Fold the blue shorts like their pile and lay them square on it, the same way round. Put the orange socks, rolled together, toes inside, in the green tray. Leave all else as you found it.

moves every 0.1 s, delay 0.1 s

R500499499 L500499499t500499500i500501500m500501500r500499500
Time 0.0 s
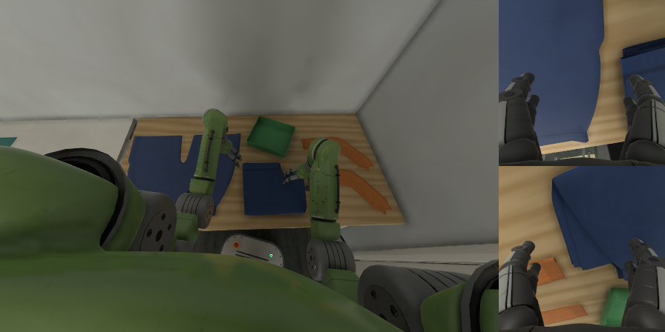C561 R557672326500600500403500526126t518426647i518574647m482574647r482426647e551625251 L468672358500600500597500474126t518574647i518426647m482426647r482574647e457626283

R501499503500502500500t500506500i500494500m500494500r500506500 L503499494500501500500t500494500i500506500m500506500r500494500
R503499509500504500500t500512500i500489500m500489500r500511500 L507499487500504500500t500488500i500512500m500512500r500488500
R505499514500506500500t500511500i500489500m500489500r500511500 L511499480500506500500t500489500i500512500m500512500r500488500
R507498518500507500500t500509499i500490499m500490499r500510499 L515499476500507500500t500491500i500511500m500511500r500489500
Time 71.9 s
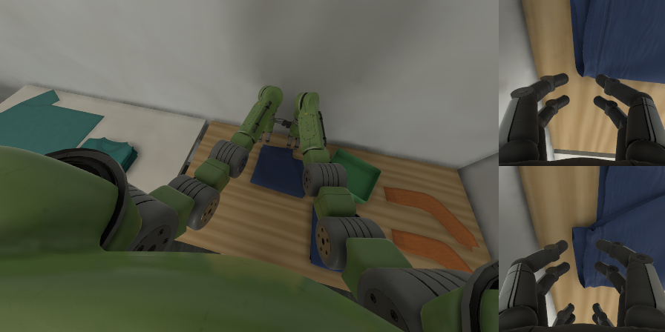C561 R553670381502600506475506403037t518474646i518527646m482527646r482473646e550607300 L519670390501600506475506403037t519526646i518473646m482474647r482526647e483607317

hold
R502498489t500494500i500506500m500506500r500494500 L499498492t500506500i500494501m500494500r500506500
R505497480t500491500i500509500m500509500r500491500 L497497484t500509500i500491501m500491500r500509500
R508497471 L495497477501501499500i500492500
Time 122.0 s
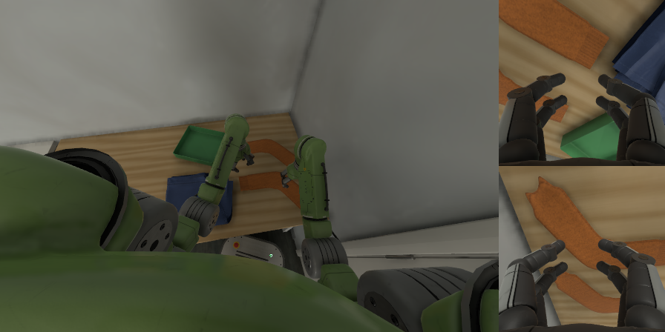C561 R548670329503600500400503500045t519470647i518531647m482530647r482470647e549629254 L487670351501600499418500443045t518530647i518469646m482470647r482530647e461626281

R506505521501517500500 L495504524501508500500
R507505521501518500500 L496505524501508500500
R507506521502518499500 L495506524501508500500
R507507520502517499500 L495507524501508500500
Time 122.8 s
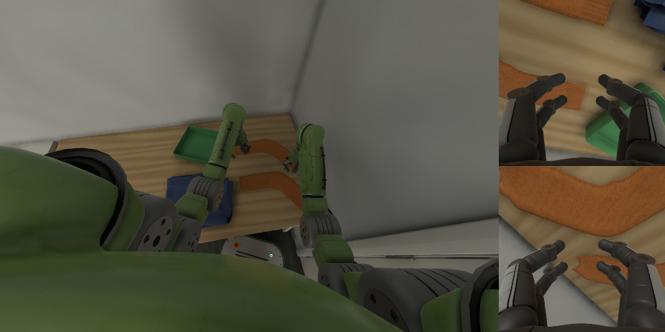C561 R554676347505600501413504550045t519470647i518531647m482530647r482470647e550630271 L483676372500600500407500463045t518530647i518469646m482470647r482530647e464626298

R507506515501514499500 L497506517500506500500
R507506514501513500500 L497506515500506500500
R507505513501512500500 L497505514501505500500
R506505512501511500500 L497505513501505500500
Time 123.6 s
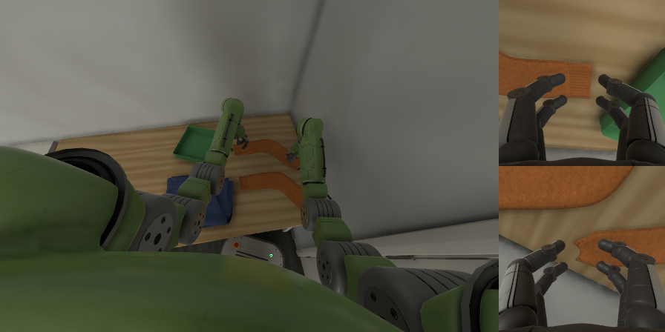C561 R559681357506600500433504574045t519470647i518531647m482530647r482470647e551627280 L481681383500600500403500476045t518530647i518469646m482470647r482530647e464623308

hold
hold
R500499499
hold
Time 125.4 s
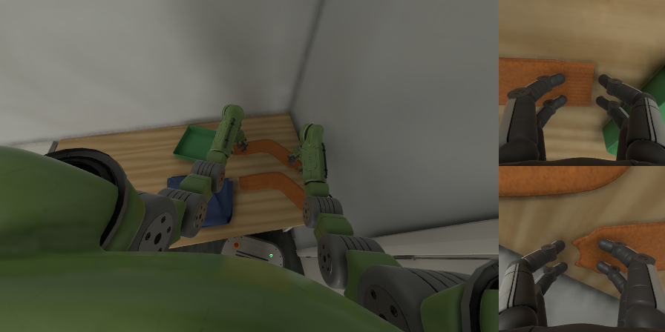C561 R563692360505600501433503574045t519470647i518531647m482530647r482470647e553628282 L480692386500600500403499477045t518530647i518469646m482470647r482530647e464623310

R501505499
L500501499
L500501499
Rm500501499 Li500501501
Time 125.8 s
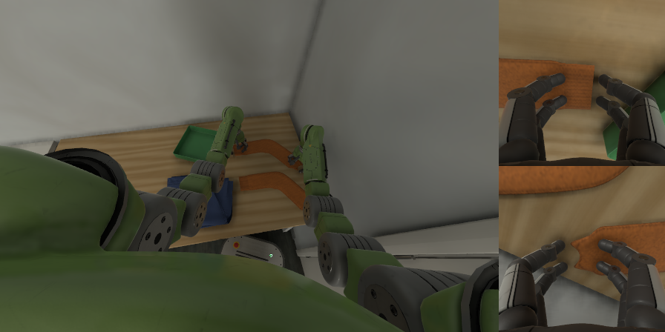C561 R563693360504600501433501574045t519470647i518531646m482530647r482470647e554628283 L480693386500600500403500476045t518530647i518469646m482470646r482530647e464623311

Rt500503500i500498500m500497499r500503500 Lt500497500i500502501m500503500r500497500
Rt500505500i500496500m500495500r500505500 Lt500495500i500504500m500505500r500495500
Rt500505500 Lt500495500i500505500r500495500
Rt500505500i500496500m500496500r500505500 Lt500495500i500505500m500505500r500495500
Rt500505500i500496501m500495500r500505500 Lt500495500i500505500m500505500r500495500
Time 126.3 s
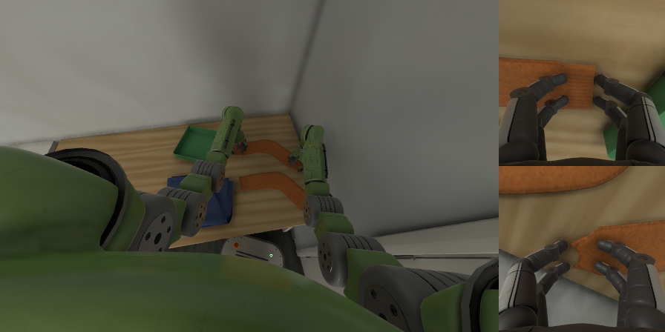C561 R563693360503600501433501574037t519475647i518528646m482526647r482475646e554628283 L480693386500600500403500476035t518524647i518473646m482474646r482525647e464623311

Rt500505500i500496501m500495500r500505500 Lt500495500i500505500r500495500
Rt500505500i500496501m500495500r500505500 Lt500495500i500505500m500505500r500495500
Rt500505500i500495500m500495500r500505500 Lt500495500i500505500m500505500r500495500
Rt500505500i500495500m500495500r500505500 Lt500495500i500504500r500495500
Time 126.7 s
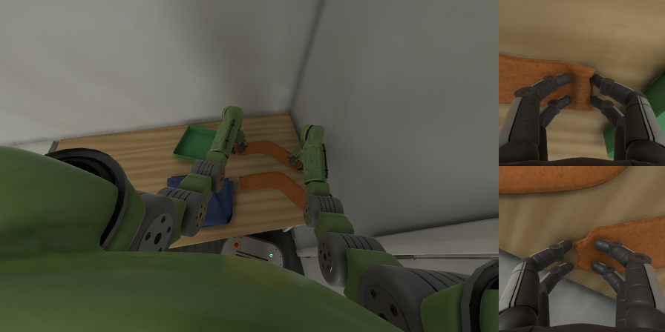C561 R563693360503600501433501574027t519482647i518525646m482521647r482480647e554628283 L480693386500600500403500476024t518518647i518478646m482478646r482519647e464623311

Rt500505500i500495500m500495500r500505500 Lt500495500i500504500m500505500r500495500
Rt500505500i500495500m500495500r500505500 Lt500495500i500504500r500495500
Rt500505500m500495500r500505500 Lt500495500i500504500m500504500r500495500
Rt500505500i500496500m500495500r500505500 Lt500495500i500504500m500504500r500495500
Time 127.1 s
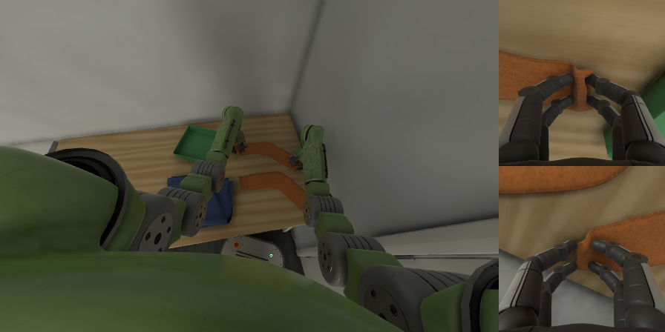C561 R563693360504600501433501574016t519488647i518520646m482515647r482486647e554628283 L480693386500600500403500476013t518512647i518482646m482482646r482514647e464623310

Rt500505500i500496501m500494500r500505500 Lt500495500i500504500m500504500r500495500
Rt500505500m500494500r500505500 Lt500495500i500504500m500504500r500495500
Rt500505500i500496501m500494500r500505500 Lt500495500i500504500m500505500r500494500
Rt500505500i500495500m500493499r500505500 Lt500495500i500504500r500494500
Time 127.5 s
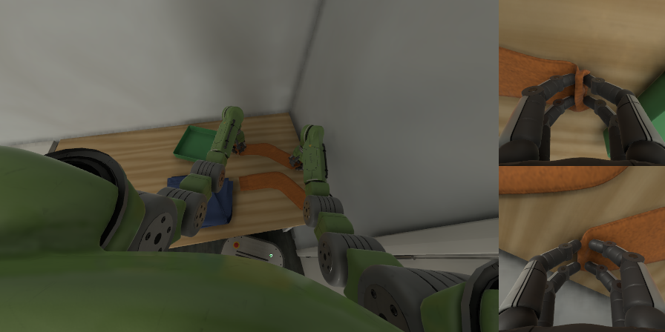C561 R563693360504600501433501574007t519494647i518517647m482510647r482492647e554628283 L480693386500600500403500476003t518506647i518486646m482486646r482508647e464623311

Rt500506500i500495500m500493499r500505500 Lt500495500i500504500m500505500r500494500
Ri500495500m500493499r500506500 Lt500495500i500505500m500505500r500494500
Ri500495500m500493499r500506499 Li500506500m500505500
Ri500495500 Lt500498499i500502500m500506500r500495499
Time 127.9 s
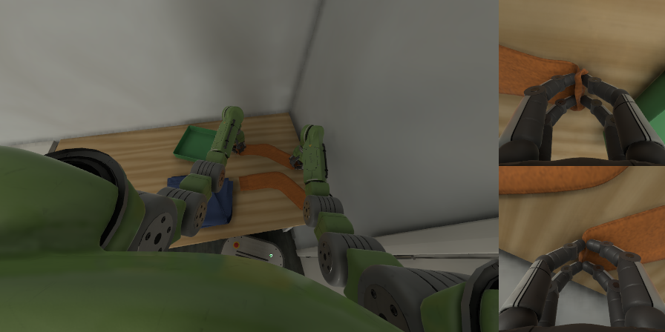C561 R563693361504600501433501574000t519498648i518514647m482506648r482495648e554628283 L480693386500600500403500477001t518504648i518487648m482487648r482504648e465623311

Rt500507497i500491497m500489495r500511495 Lt500491495i500511495m500511495r500488494
Rt500518490i500476488m500474485r500525485 Lt500480489i500526487m500526487r500473484
Rt500526482i500464477m500462473r500537473 Lt500472482i500538476m500538476r500462472
Rt500528480i500461474m500459469r500540469 Lt500470480i500541473m500541473r500460469
R500502499 L501501499
R499502500m500460470r500539471 L502501499m500540473
R498502500 L503501499
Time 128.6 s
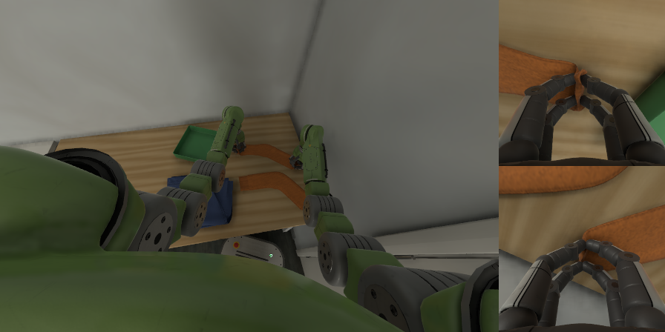C561 R563693361504600501433502574000t519500647i518513646m482505648r482496647e554628283 L481693386500600500403500476000t518502647i518487647m482488647r482503648e465623311

R498502501 L503501499
R498502501 L503502500
R498502501 L504502500
R498502501 L504501499
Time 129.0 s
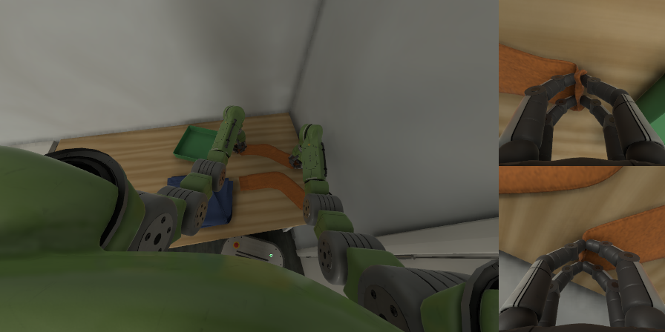C561 R562693362504600501433502574000t519500647i518513646m482505648r482496647e553627284 L482693387500600500403500476000t518502647i518487647m482488647r482503648e465623312

R497502501 L504501499
R497502501 L504502499
R497502500 L503501499
R497502500 L503501499
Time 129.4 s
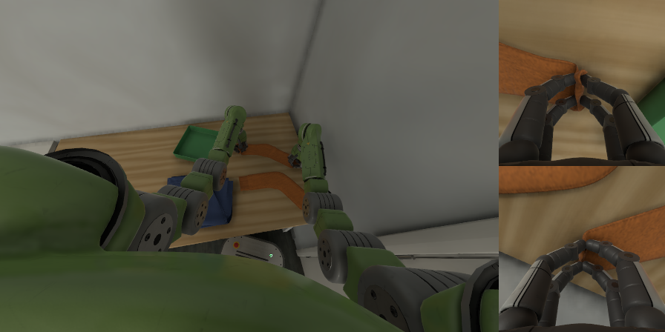C561 R561693363504600501433502574000t519500647i518513646m482505648r482496647e553627285 L483693387500600500403500476000t518502647i518487647m482488647r482503648e466622312

R497502501 L504501499
R497502501 L504501499
R498502501 L503501499
R498502501 L503501499
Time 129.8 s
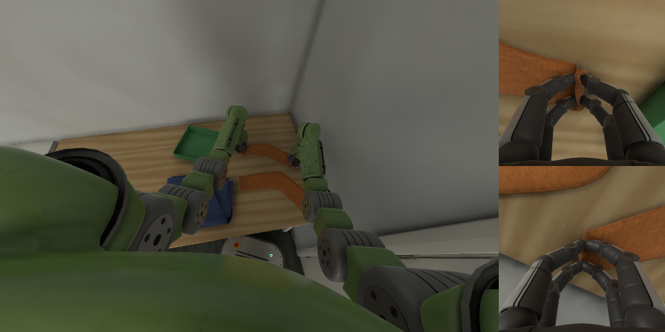C561 R561693364504600501433502574000t519500646i518513646m482505648r482496647e553626286 L484693387500600500403500476000t518502647i518487647m482488647r482503648e467622312

R497502501i500462475 L503502500
hold
hold
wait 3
R499499498 L501498498
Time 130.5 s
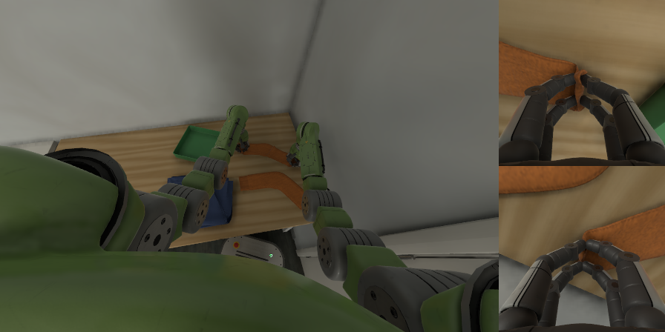C561 R560693364504600501433502574000t519500646i518513646m482505648r482496647e553625287 L485693388500600500403500476000t518502647i518487647m482488647r482503648e467622313

R499496498 L502495498
R499492498 L502492498
R499488498 L501488498
R499487496t500524483i500464477 L501486497
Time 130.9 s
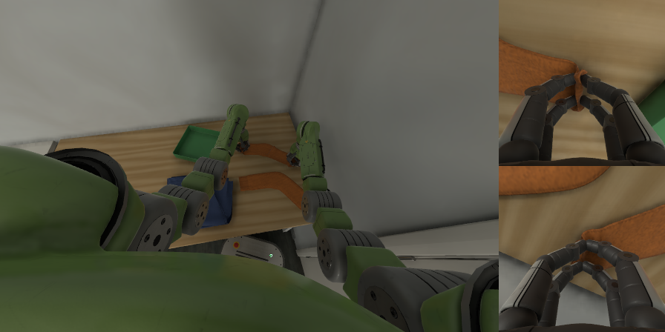C561 R559690363504600501433502574000t519502645i518511646m482505648r482496647e552626285 L486690386500600500403500476000t518502647i518487647m482488647r482503648e467622311

R499488496 L501487497e500501500
R500492498 L500493497
hold
hold
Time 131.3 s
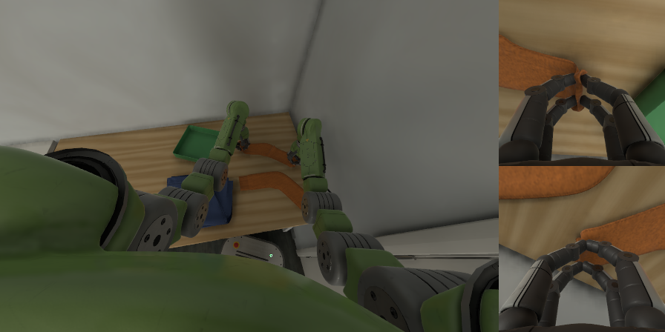C561 R559686363504600501433502574000t519502645i518511646m482505648r482496647e552626285 L486686386500600500403500476000t518502647i518487647m482488647r482503648e467622311

Rt500502498i500490496m500487493r500512494
hold
Rt500505496i500486494m500483491r500515491
Rt500512492i500479489m500475485r500523485
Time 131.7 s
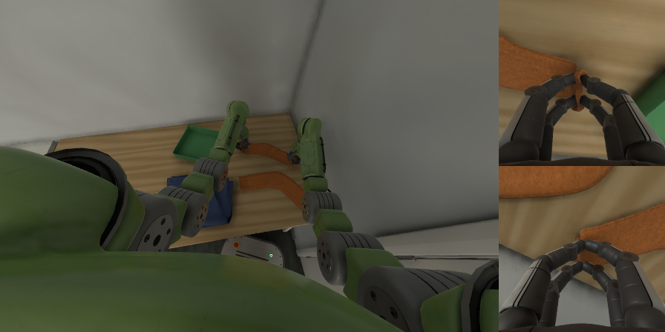C561 R559686363504600501433502574000t519499646i518510646m482506648r482495647e552626285 L486686386500600500403500476000t518502647i518487647m482488647r482503648e467622311

Rt500510493i500482491m500478487r500520487
Rt500506495i500487494m500483490r500515491
R500499499500499500500t500498498i500495497m500493494r500506495
R499499500500497501500t500482502i500511501m500513499r500487500
R499499501501496502500t500472502i500524502m500527501r500472501
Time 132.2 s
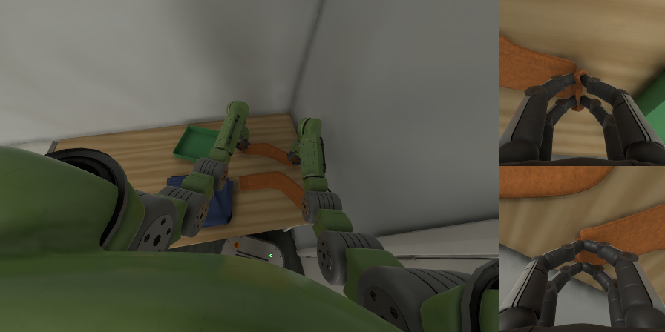C561 R559686363504600501431502573001t519493645i518510644m482507645r482493645e552625285 L486686386500600500403500476000t518502647i518487647m482488647r482503648e467622311

R499500501501496502500t500473502i500524503m500528502r500472502
R499500500500496501500i500516501m500519501
R499499500500496501500t500494500i500506500m500508500r500492500
R499499501501496502500t500499500m500502500r500498500
